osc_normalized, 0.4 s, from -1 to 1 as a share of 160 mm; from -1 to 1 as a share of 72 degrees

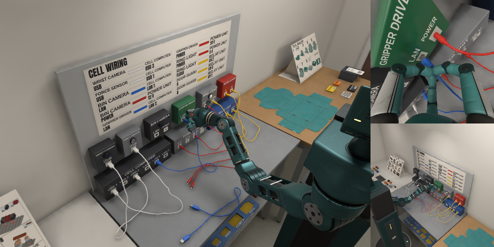R -106 -704 175, -1 -74 -67, -6 67 -74, 0, tips 0 -6 134, 8 5 137, -9 5 137. Base. Camera 658 20 976, -56 -56 -61, -71 71 1

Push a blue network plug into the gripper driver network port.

[-0.002, -0.053, 0.004, 0.000, 0.000, 0.000, 1.00, 0.000, 0.000, 0.000, 0.000, 0.000, 0.000, 0.000, 0.000, 0.000, 0.000, 0.000, 0.000]
